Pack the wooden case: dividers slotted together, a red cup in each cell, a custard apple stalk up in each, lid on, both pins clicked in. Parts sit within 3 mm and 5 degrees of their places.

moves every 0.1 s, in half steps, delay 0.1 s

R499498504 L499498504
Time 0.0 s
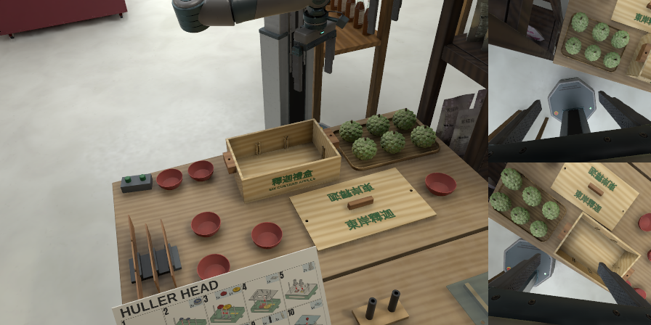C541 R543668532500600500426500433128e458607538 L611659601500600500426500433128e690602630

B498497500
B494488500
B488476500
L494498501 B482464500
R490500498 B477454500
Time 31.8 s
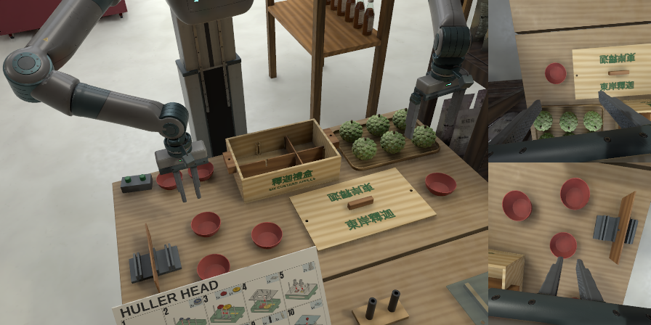C541 R446710453500600500404500472030e370611465 L620689489500600500407500464128e625599572

R395500409500498500500
R396500412e456472516
R402498415
R419498432
R442498451
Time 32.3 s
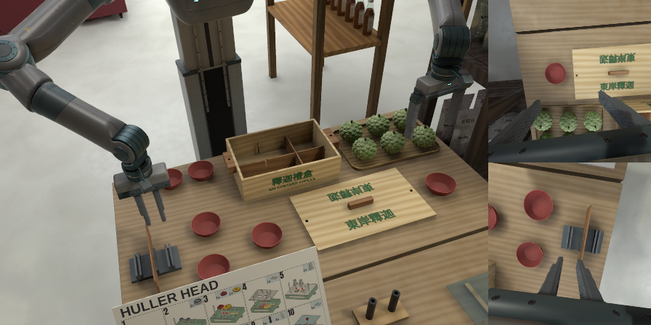C541 R424710434500600501404501471030e357604469 L620689489500600500407500464128e625599572

R468498476
R486498489
hold
hold
hold
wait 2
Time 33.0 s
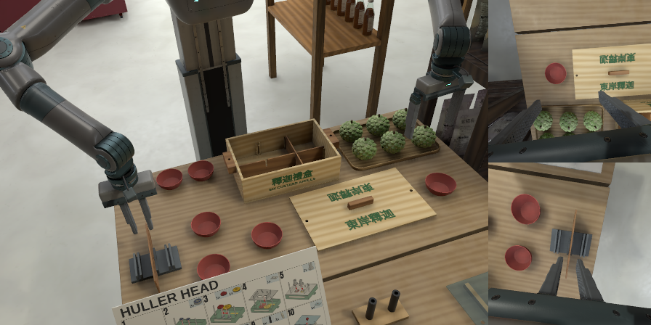C541 R418710429500600500404500471030e355603470 L620689489500600500407500464128e625599572

R501498504
hold
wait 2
R500512502
R500528502
R500554502
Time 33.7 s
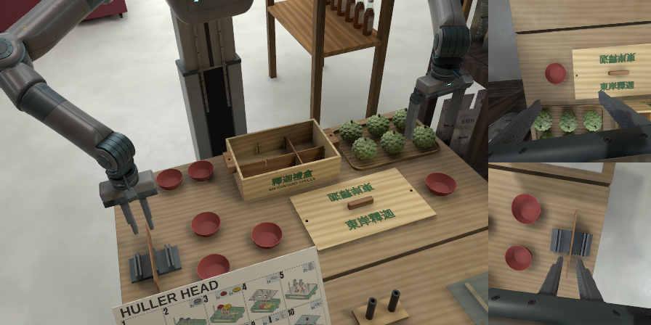C541 R418711429500600500404500471030e355603470 L620689489500600500407500464128e625599572

R498570502498500502500
R500578502
R498576502
R500562502
R498546502
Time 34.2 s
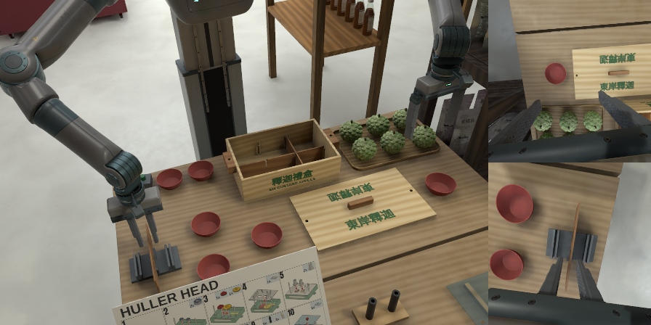C541 R418726429499600500404499471030e360611470 L620689489500600500407500464128e625599572

R500526502
hold
hold
hold
R500498502500500500470
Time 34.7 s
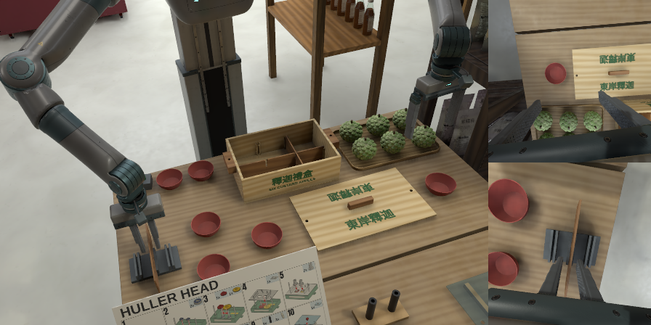C541 R418731429499600500404499471030e362614470 L620689489500600500407500464128e625599572

hold
hold
hold
R500496502
R500482502
R500462502
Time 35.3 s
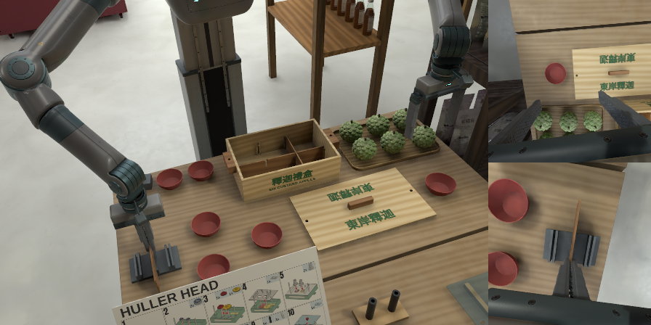C541 R418731429499600500404499471003e362614470 L620689489500600500407500464128e625599572

R500426502
R500396502
R500374502e465436500
R505370507e470434498
R525394531502498500500e482450497
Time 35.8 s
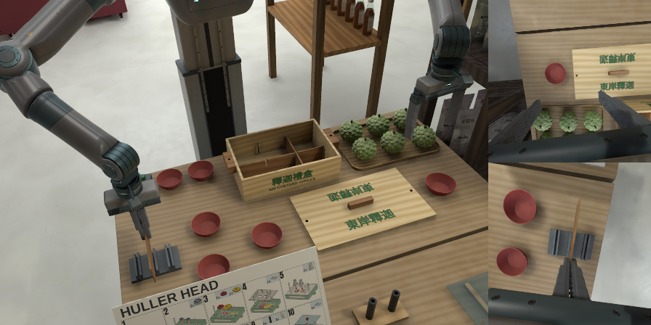C541 R418716429500600499404499471003e356606471 L620689489500600500407500464128e625599572

R552424559502496500500e501474492
R576462583502494500500e521496486
R588484596500492500500e536510480
R591498600500492500500
R593502603500492498500
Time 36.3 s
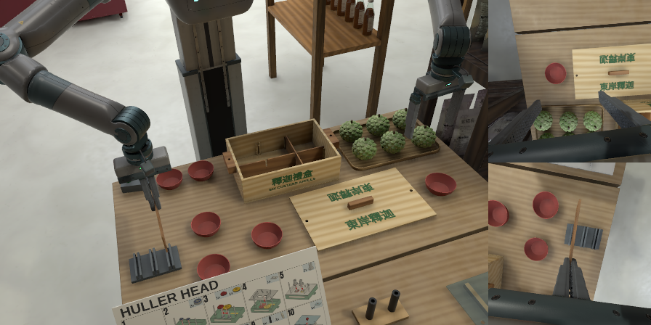C541 R429701441499600499405499468003e356600469 L620689489500600500407500464128e625599572

R593502603502494498500
R593504603502494498500
R593502603502494500500
R593502603500492500500
R593502603500492498500e594536475
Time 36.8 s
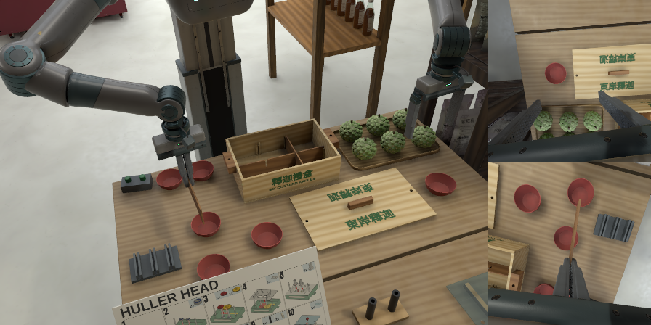C541 R449701462500600500407499463003e369607464 L620689489500600500407500464128e625599572

R591502602500492498500
R591502602500492498500
R591502602
R593502603502494500500
R593502603502494498500
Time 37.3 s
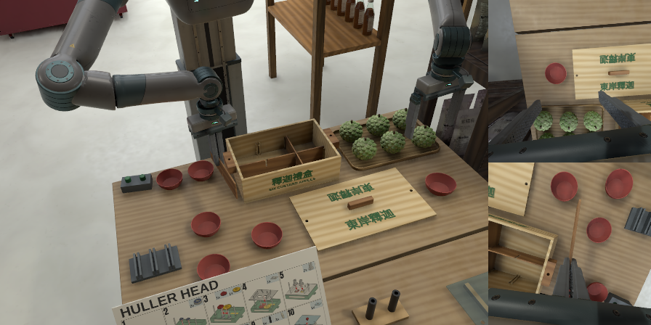C541 R469702484500600499409500458003e390616460 L620689489500600500407500464128e625599572

R591502602500492498500
R589502600500492498500
R587502600500492500500
R584500595500494500500
R567500578500494500500
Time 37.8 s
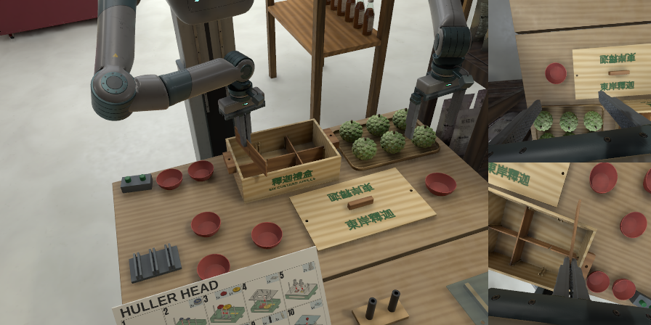C541 R489703505500600500412500453003e418625462 L620689489500600500407500464128e625599572

R547500555500496498500
R523500529
hold
hold
hold
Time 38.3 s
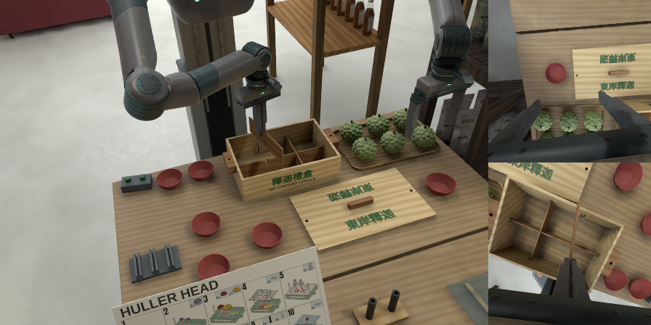C541 R500703516500600500413500451003e432630466 L620689489500600500407500464128e625599572

hold
hold
hold
hold
R496498499
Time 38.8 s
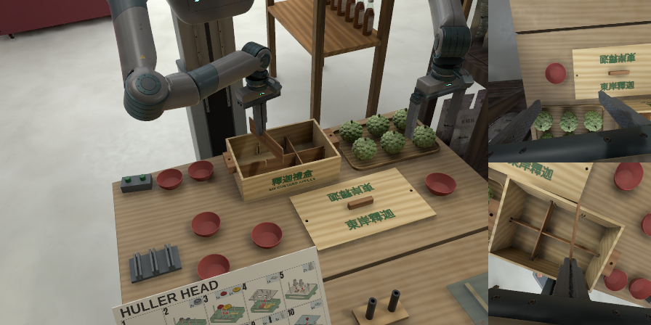C541 R500703516500600500413500451003e432630466 L620689489500600500407500464128e625599572

hold
hold
hold
R498512502
R497528504500502502500
R497542504500510502500
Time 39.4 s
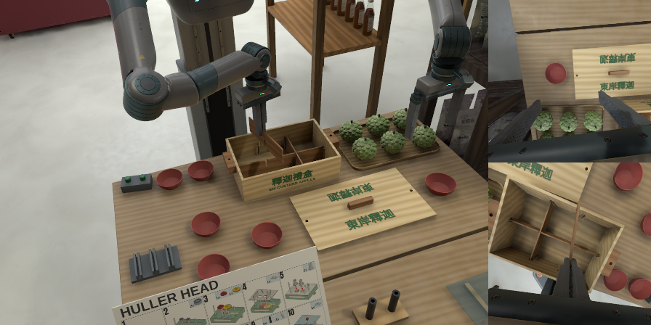C541 R500704516500600500413500451003e432630466 L620689489500600500407500464128e625599572

R501546504500522500500
R503546505498534500500
R505542505498540498500
R503542505498530500500
R502542502500518500500
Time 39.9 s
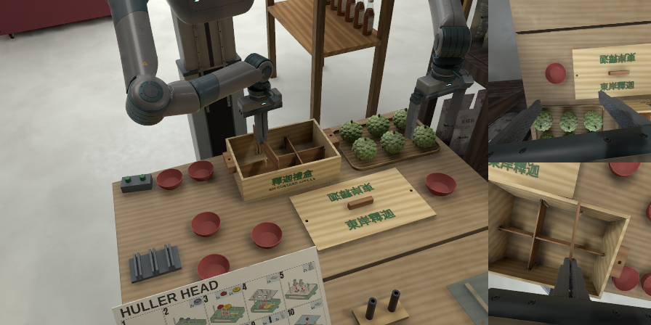C541 R500713517499600500406499466003e431637470 L620689489500600500407500464128e625599572

R500544500
R498544500
R498550500
R498556500
R498556500
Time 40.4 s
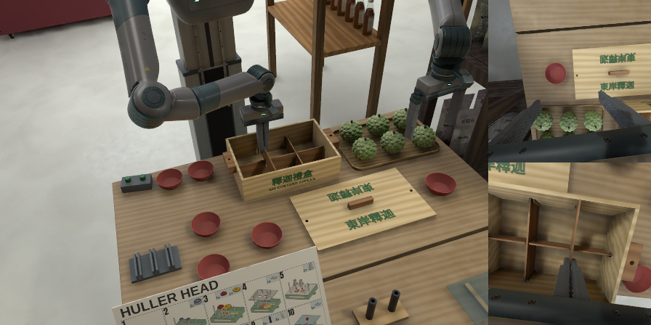C541 R501723517499600500404499474003e430642473 L620689489500600500407500464128e625599572

R498548500
R498530500
hold
hold
hold
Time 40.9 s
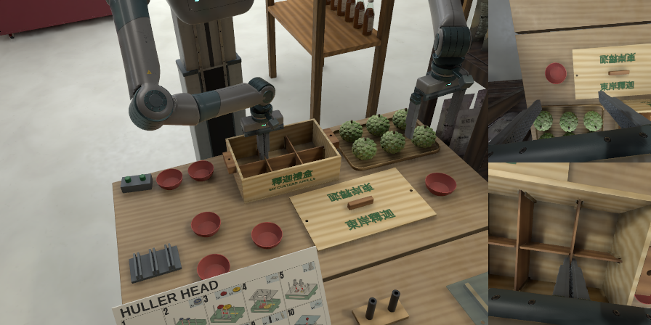C541 R501732517499600500404499474003e429646476 L620689489500600500407500464128e625599572

R498500500500500500517
hold
hold
hold
R497494504
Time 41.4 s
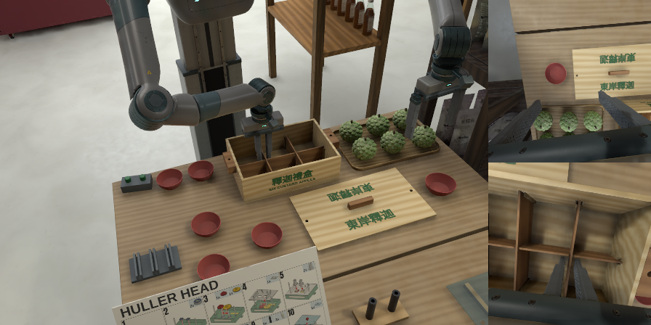C541 R501733516499600500404499474020e429646476 L620689489500600500407500464128e625599572

R497480504
R498460502
R498424500
R499398496500500498500
R498390469
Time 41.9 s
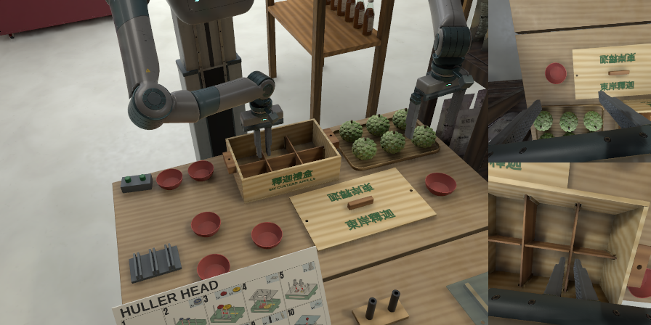C541 R501725517499600500404499474020e430643474 L620689489500600500407500464128e625599572

R495406438
R496442402
R494474379500500500506e460452466
R495496365
R495502361500500500500
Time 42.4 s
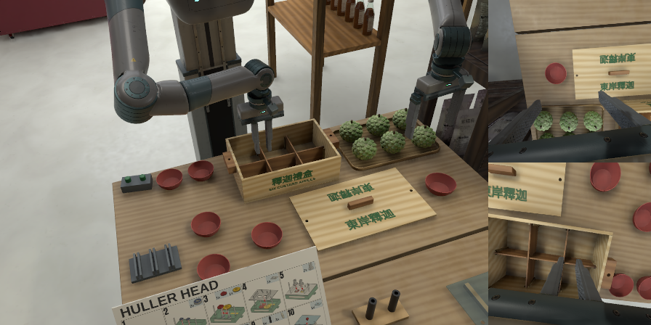C541 R500710500500600500404500474026e425631465 L620689489500600500407500464128e625599572

R495504361
R495510361
R495522363
R494540369
R494558377
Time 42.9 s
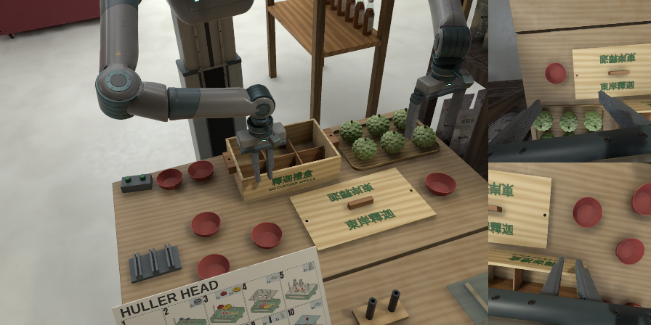C541 R500713470499600501404500474026e418624461 L620689489500600500407500464128e625599572

R495570383
R496578389
R497578398
R495564418
R496546442
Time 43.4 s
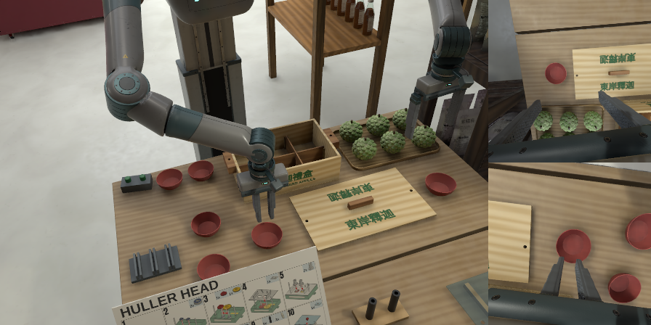C541 R499728445499600501404500474026e422627463 L620689489500600500407500464128e625599572

R498524469
hold
hold
hold
R500512502
